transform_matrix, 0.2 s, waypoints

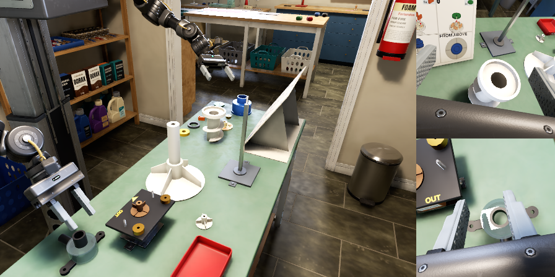R 301 -465 858, 60 -22 -77, -34 -94 0, 41. L 549 246 985, 53 -74 -41, -76 -63 17, 110. Base. Camera 649 -891 1356, -11 86 -51, 99 14 2
right matrix: 0.723 -0.337 0.604 0.301 -0.257 -0.942 -0.217 -0.465 0.642 0.001 -0.767 0.858; gripper: 0.041
left matrix: 0.385 -0.758 0.527 0.549 -0.225 -0.630 -0.743 0.246 0.895 0.167 -0.413 0.985; gripper: 0.110
base: 0.000 0.000 0.000

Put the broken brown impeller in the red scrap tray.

right matrix: 0.715 -0.337 0.613 0.338 -0.255 -0.942 -0.220 -0.437 0.651 0.002 -0.759 0.885; gripper: 0.036
left matrix: 0.386 -0.758 0.526 0.549 -0.225 -0.631 -0.743 0.246 0.895 0.168 -0.414 0.985
